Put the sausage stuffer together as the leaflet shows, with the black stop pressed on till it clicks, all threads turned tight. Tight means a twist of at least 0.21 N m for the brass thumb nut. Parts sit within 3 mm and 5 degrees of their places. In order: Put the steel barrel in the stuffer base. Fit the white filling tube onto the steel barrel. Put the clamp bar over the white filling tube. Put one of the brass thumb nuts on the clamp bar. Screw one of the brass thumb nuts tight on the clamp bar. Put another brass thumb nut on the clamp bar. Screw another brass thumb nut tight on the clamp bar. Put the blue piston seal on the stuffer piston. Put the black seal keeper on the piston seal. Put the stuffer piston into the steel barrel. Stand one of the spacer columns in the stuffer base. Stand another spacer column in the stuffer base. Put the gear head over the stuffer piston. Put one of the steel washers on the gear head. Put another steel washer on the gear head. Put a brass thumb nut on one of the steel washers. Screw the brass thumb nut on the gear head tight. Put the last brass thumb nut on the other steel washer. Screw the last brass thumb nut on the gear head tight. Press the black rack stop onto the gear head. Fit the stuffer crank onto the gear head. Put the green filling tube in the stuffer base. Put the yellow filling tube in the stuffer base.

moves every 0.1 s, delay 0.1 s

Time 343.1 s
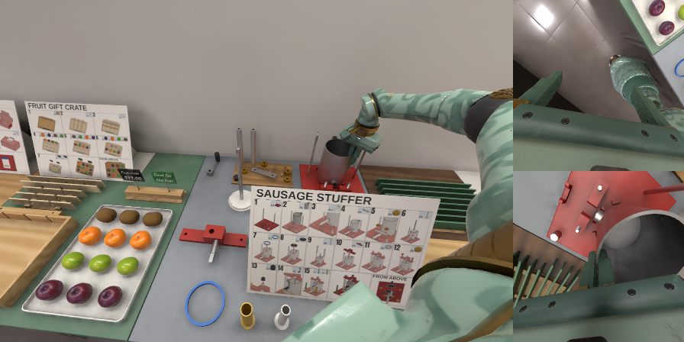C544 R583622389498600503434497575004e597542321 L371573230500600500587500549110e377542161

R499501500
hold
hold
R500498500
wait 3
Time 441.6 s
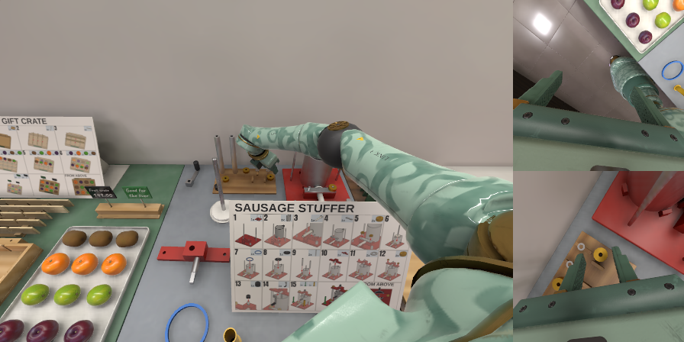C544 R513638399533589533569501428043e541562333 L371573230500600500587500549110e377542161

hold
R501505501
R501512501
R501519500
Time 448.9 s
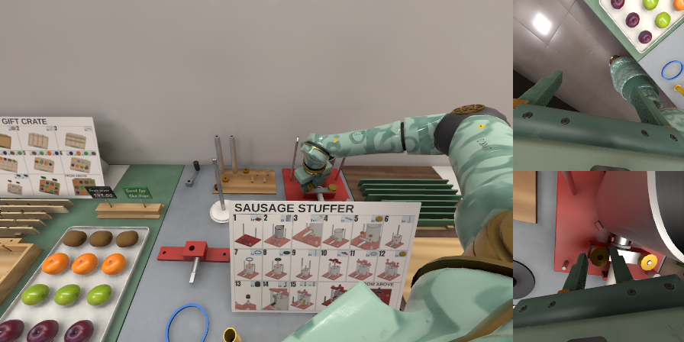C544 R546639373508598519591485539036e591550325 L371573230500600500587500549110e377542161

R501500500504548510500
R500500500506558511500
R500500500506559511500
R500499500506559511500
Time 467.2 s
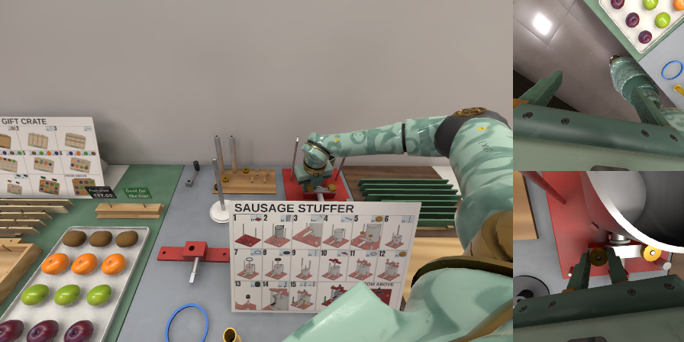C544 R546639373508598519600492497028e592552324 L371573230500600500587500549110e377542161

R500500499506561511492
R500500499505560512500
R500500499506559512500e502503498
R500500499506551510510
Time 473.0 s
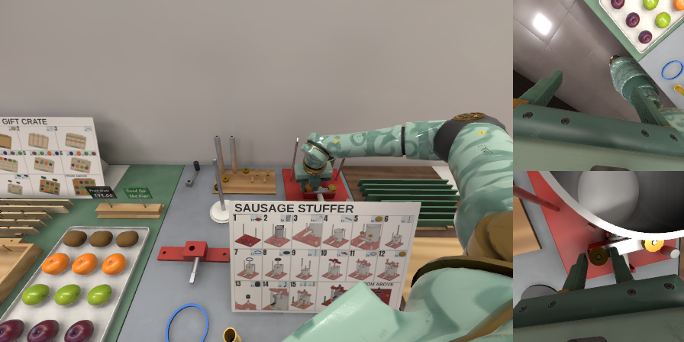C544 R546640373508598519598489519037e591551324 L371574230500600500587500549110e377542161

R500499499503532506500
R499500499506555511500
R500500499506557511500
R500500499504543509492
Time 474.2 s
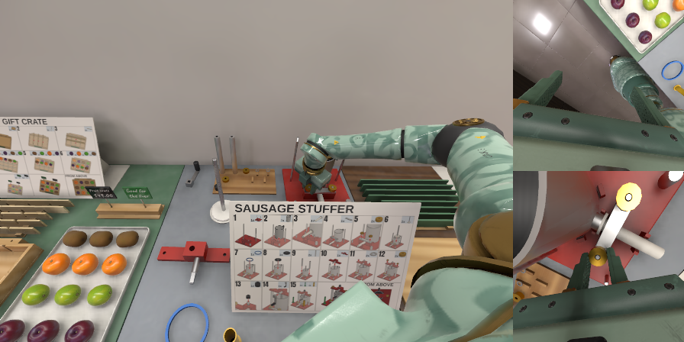C544 R546640373508598519556511418027e592555323 L371574230500600500587500549110e377542161

R501499498502519504500
R501499498503519504500
R501499498502515503510
R501499498499488498509
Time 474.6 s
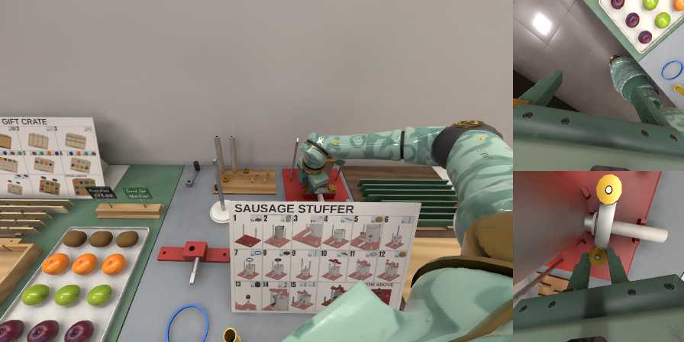C544 R545640373508598519531515406028e593556322 L371574230500600500587500549110e377542161

R501499498496459493500
R501499500495443490500
R500500501495441489500
R500499501495441489500e497492504
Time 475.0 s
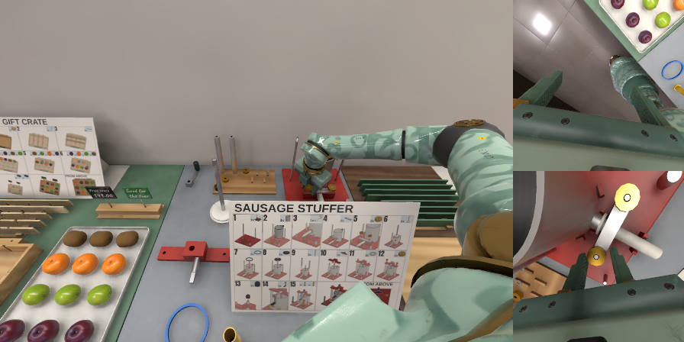C544 R546640373508598519578506438037e593555323 L371574230500600500587500549110e377542161

R500499499494441489500
R500499499494441489500
R500500500495449490485
R501500500499489498500
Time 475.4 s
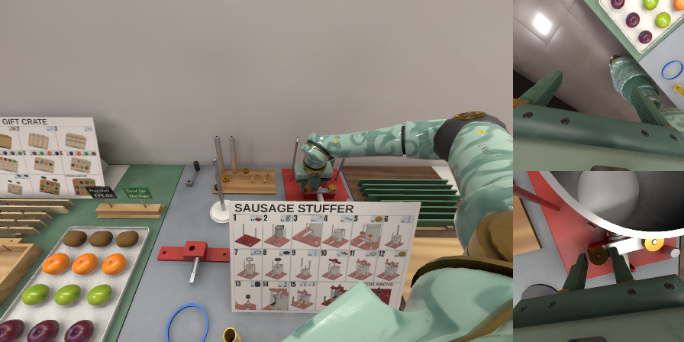C544 R546639373508598518598489518034e592552324 L371574230500600500587500549110e377542161

R499500500504532506500
R499500500506555510500
R500500500506559511492e501504499
R500500500506559512500
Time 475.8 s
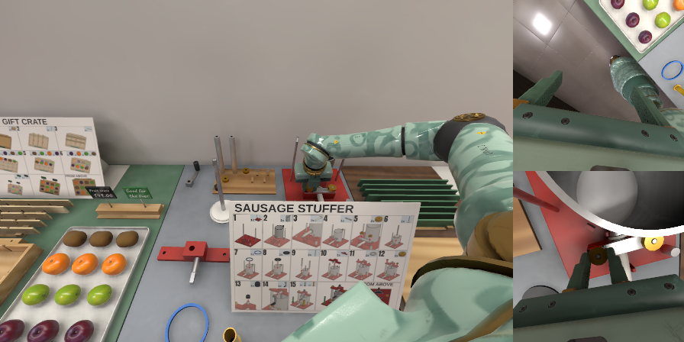C544 R546639373508598519597497475027e592554324 L371574230500600500587500549110e377542161

R500500500506559512500
R501499500506559512500
R501499499506554511510
R501499499503528506509
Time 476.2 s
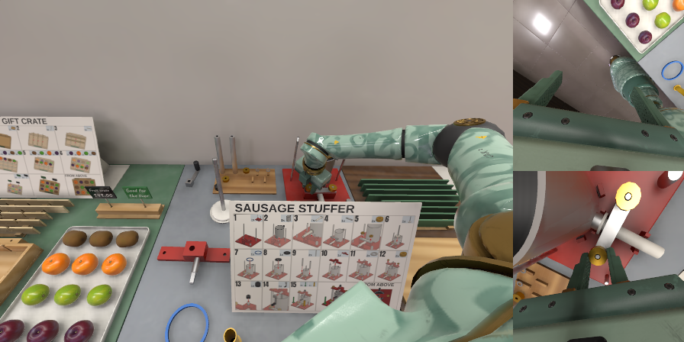C544 R546639373508598519544513411028e593556322 L371573230500600500587500549110e377542161

R501500499500499500500
R500500500499483497500
R500500500498480496500
R500499500498480496500
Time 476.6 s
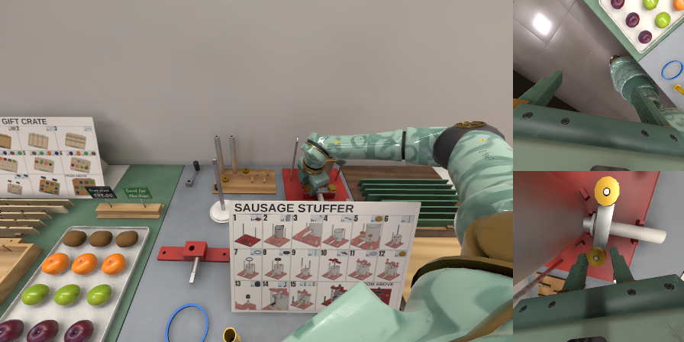C544 R546639373508598519544514411037e593556322 L371573230500600500587500549110e377542161

R500499500498477496500e499494502
R500500499497464494500
R500499500495450491500
R500499500494443489500
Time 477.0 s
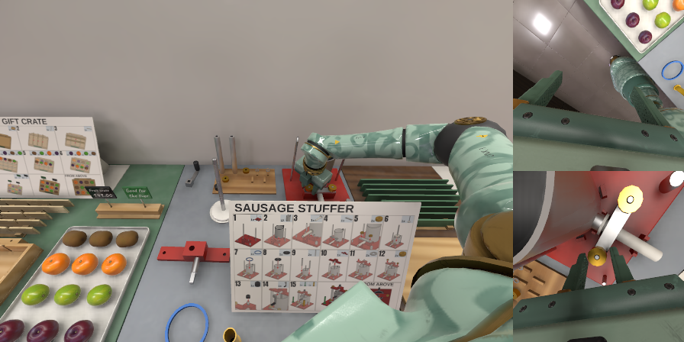C544 R546639373508598519579506439037e593554323 L371573230500600500587500549110e377542161

R500499500494442489500
R500500500495441489500
R500500500495449490485
R501500499499488498500
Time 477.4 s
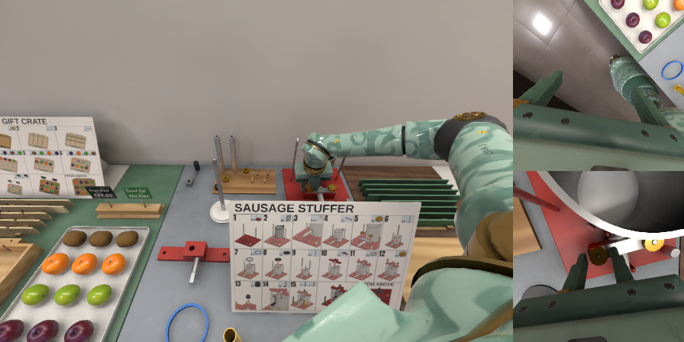C544 R546639373508598519598489519037e592552324 L371573230500600500587500549110e377542161

R500499500503532506500e501500499
R500500499505555510500
R500500500506559511500
R500500500506559511492
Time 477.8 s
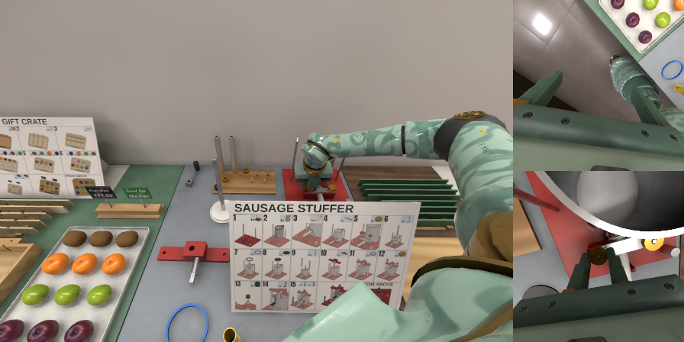C544 R546639373508598519597497475027e592553323 L371574230500600500587500549110e377542161

R500500500506559511500
R501499499506559512500
R501499499506556512500e504503497
R501500499504536507500
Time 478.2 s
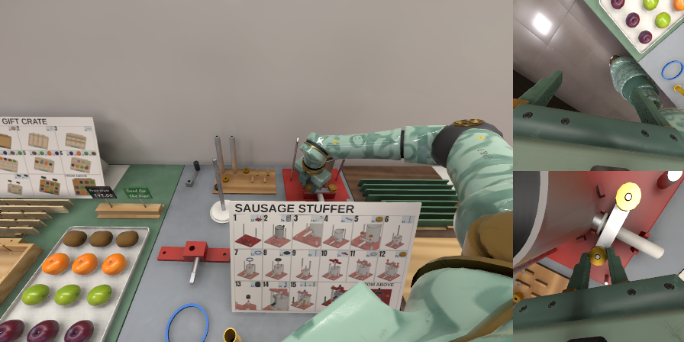C544 R546639373508598519544513411028e593556322 L371574230500600500587500549110e377542161

R501500498502514502500
hold
hold
R500499499500500500500
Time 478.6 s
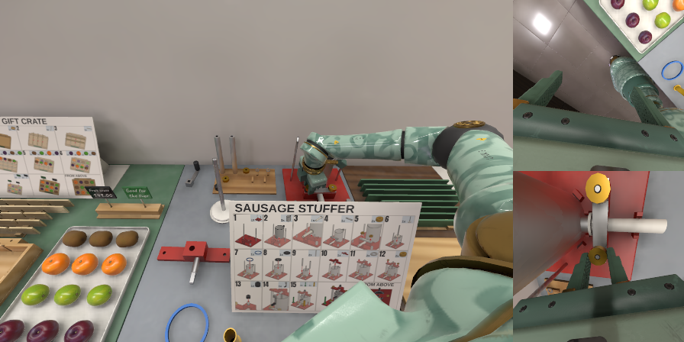C544 R545639373508598519523516404027e593556322 L371573230500600500587500549110e377542161

hold
hold
R501499499
R500499499500500500500
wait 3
R500499499500495499510
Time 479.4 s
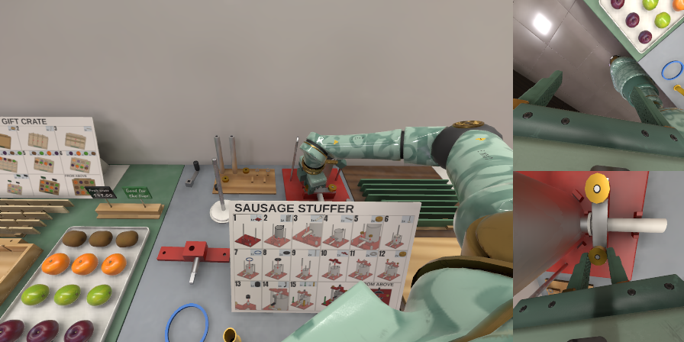C544 R545639373508598519522516404027e592556323 L371573230500600500587500549110e377542161

R501500499498475496509
R502500499496454492500
R502500499495443489500
R501499499494441489500
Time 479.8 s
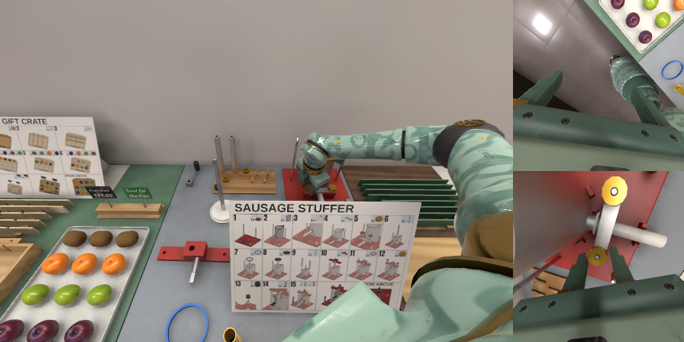C544 R546639373508598519563510423036e593555323 L371573230500600500587500549110e377542161

R500499500494441489500
R500499500494441489500
R500500500495441489500e498492503
R500499500495449490485
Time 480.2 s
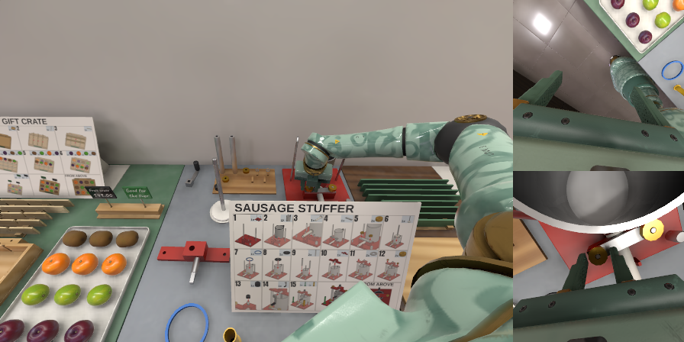C544 R546639373508598519600492498036e592552324 L371573230500600500587500549110e377542161

R500499500499489498500
R499500500503532506500
R500500500506555510500
R500500499506560511492
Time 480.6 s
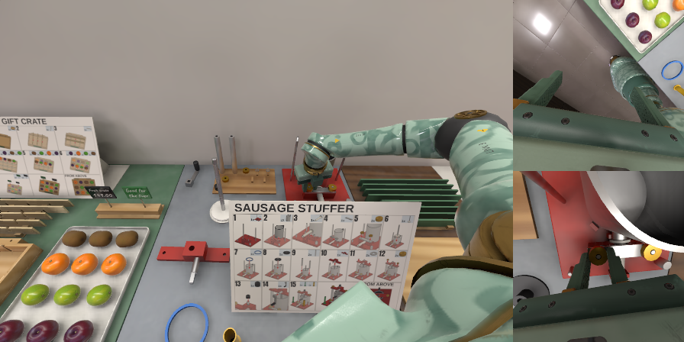C544 R546639373508598519600492497027e592553324 L371573230500600500587500549110e377542161

R500500499506559512500
R500500499505559512500e501504498
R500500499506560512500
R501500499506554511510
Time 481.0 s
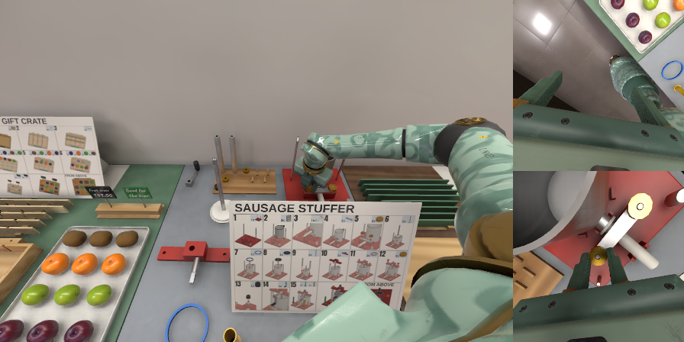C544 R546639373508598519552512416028e593555323 L371574230500600500587500549110e377542161

R501500499503527506509
R501499500500498500500
R500499500499483497500
R499500500498480496500
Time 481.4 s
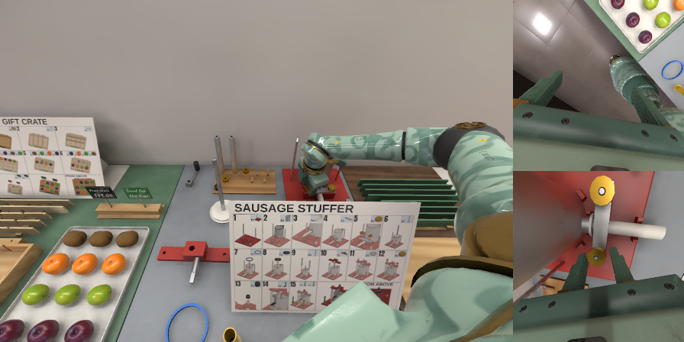C544 R546639373508598519537514408037e593556322 L371574230500600500587500549110e377542161

R500500500498480496500
R500499500498478496500
R500499499497465494500
R500500499495450491500
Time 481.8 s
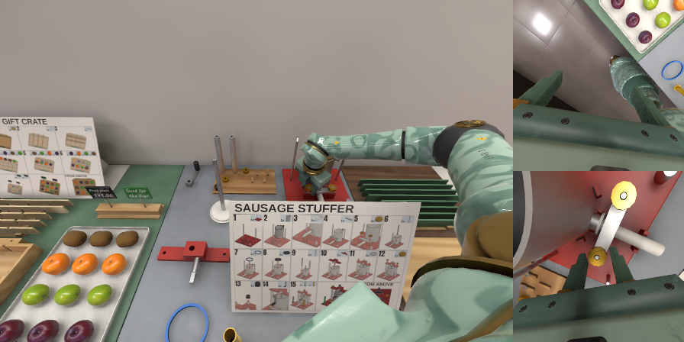C544 R546639373508598519566509425037e593555323 L371574230500600500587500549110e377542161

R501500500494442489500e497492504
R500499500494441488500
R500499500495441489500
R500499500495449491485
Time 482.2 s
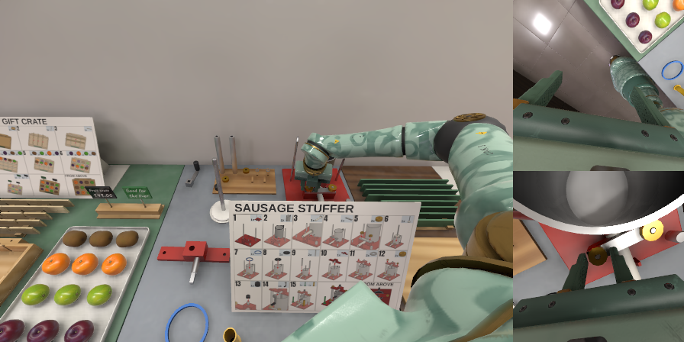C544 R546639373508598519600492498037e592552324 L371574230500600500587500549110e377542161

R501500500499489498500
R499499500503532506500
R499500500506555510500
R500500500506560511500e501503499
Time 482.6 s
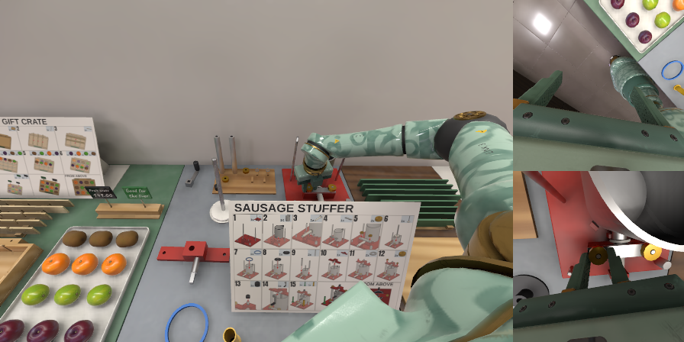C544 R546639373508598519600493497028e592553323 L371573230500600500587500549110e377542161

R500500500506560512490
R501500500506559511500
R501500500506559512500
R501500500506554511510
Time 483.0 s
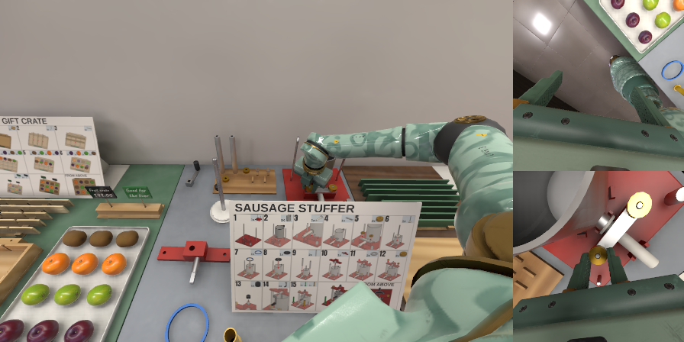C544 R546639373509598519562509422027e593555323 L371573230501600500587500549110e377542161

R502500499503528506509
R501500499501498500500
R500499500499483497500
R499499500498480497500
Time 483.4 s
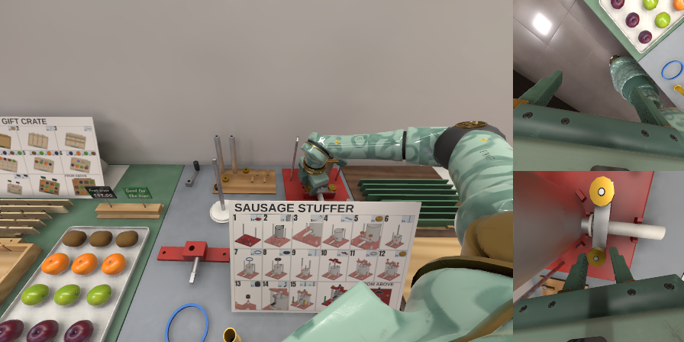C544 R546639373508598519537515408036e593556322 L371573230500600500587500549110e377542161

R500500500498480497500
R500500500498477496500
R500500500497464493500
R500499500495450490500e498491503
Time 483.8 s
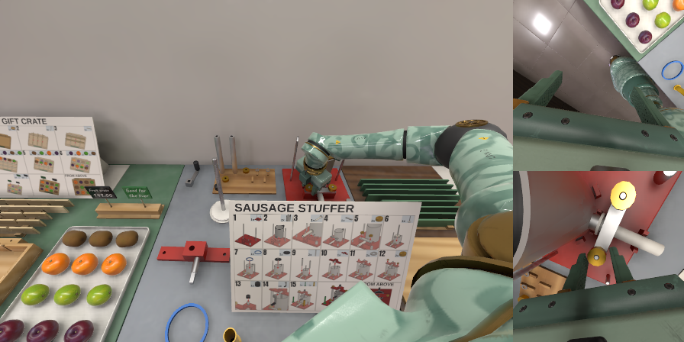C544 R546639373508598519566509425036e593555323 L371573230500600500587500549110e377542161

R500499500495443489500
R500499500495442489500
R500500499494441489500
R500499500495449490485
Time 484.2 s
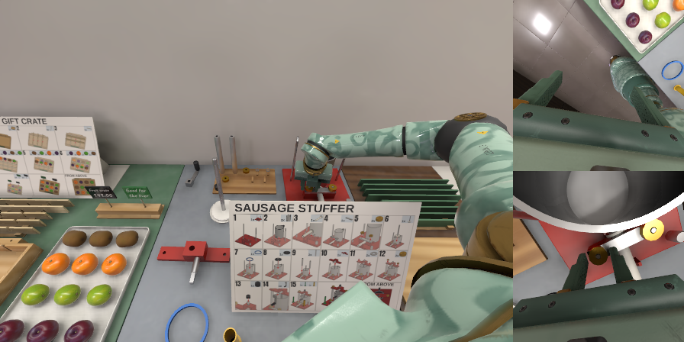C544 R546639373508598519600493498036e592552324 L371573230500600500587500549110e377542161

R501500500499489498500
R500500500503532506500
R500500500505555510500
R500500500506558511500e500505499
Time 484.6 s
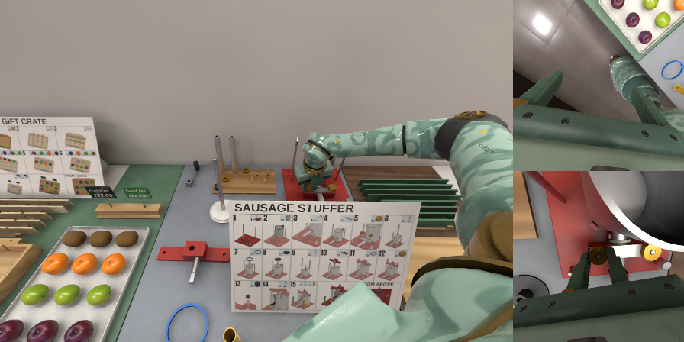C544 R546639373508598519600492497028e592553324 L371573230500600500587500549110e377542161

R500500500499493499500
R500500500497469494500
hold
hold
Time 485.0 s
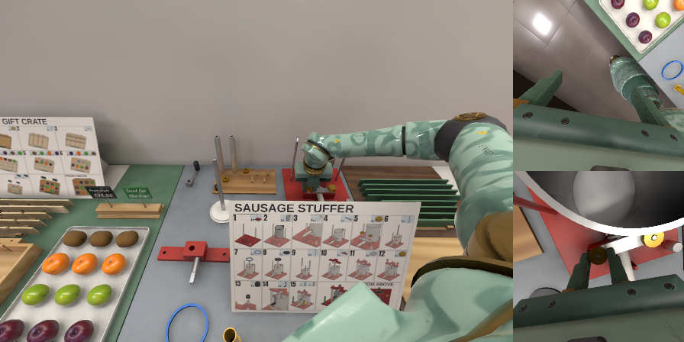C544 R546639373508598519600493493027e592553324 L371574230500600500587500549110e377542161

hold
R500500500500501500490
R500500500500501500490
R500500500500501500490
R500500500501507501500
R500500500501514502500
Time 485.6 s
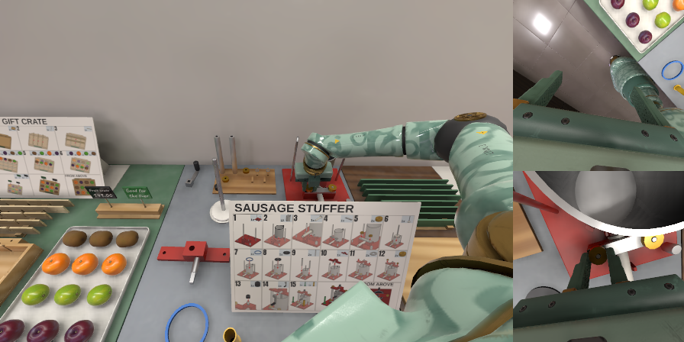C544 R546639373508598519599494490027e592553324 L371574230500600500587500549110e377542161

R500500500502517503500
R500501500502517503500
R500500500500498500500
hold
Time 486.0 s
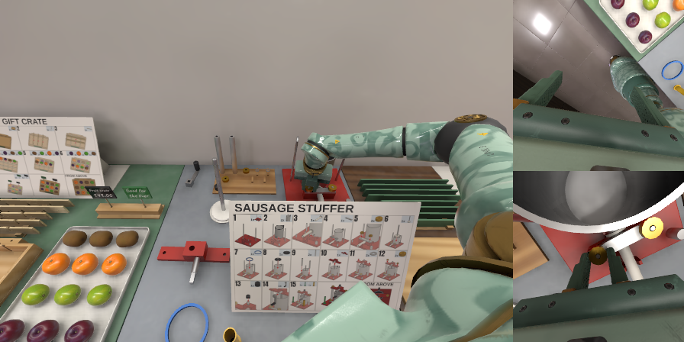C544 R546639373507598519597497477028e593553323 L371574230500600500587500549110e377542161

hold
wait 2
R500499500500500499510
hold
hold
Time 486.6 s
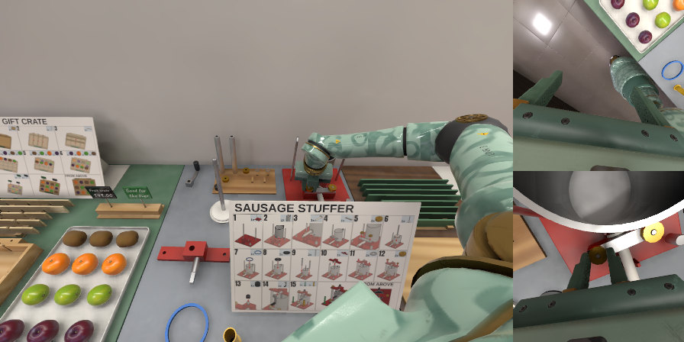C544 R546639373507598519598496481037e593553323 L371573230500600500587500549110e377542161

hold
hold
R500494499
R498487498
